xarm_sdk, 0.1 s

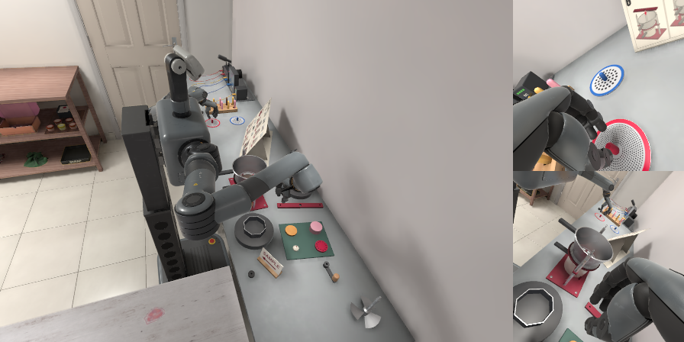R 357 -310 297, 0 0 -100, 9 100 0, 18, tips 17 30 123, 25 64 124, 6 64 124, -14 64 121. L 298 689 59, 0 0 -100, -97 -26 0, 23, tips 16 -27 123, 25 -67 125, 6 -66 125, -14 -67 121. Base. Camera -8 -861 1023, 30 67 -68, 94 -34 8
right.set_servo_cartesian([356.7, -310.3, 297.3, -179.9, 0.1, 174.6])
right.set_gripper_position(156)
right.move_thumb(16.9, 29.7, 123.4)
right.move_index(25.0, 63.8, 124.4)
right.move_middle(5.6, 63.9, 124.1)
right.move_ring(-14.1, 64.5, 120.8)
left.set_servo_cartesian([297.6, 689.0, 59.0, -180.0, -0.1, -75.0])
left.set_gripper_position(206)
left.move_thumb(16.3, -26.9, 123.3)
left.move_index(25.3, -67.0, 124.7)
left.move_middle(5.6, -66.4, 124.9)
left.move_ring(-14.4, -66.8, 120.8)
base.move(0.0, 0.0, 0.0)

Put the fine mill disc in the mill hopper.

right.set_servo_cartesian([356.9, -310.6, 297.1, -179.8, 0.1, 174.7])
right.move_thumb(17.0, 29.6, 123.4)
right.move_index(24.7, 64.5, 124.5)
right.move_middle(5.6, 63.8, 124.1)
right.move_ring(-13.6, 63.9, 120.9)
left.set_servo_cartesian([297.6, 689.0, 57.9, -180.0, -0.1, -75.0])
left.set_gripper_position(207)
left.move_thumb(16.3, -26.5, 123.4)
left.move_index(25.1, -67.0, 124.0)
left.move_middle(5.6, -66.3, 124.9)
left.move_ring(-14.8, -67.3, 120.9)
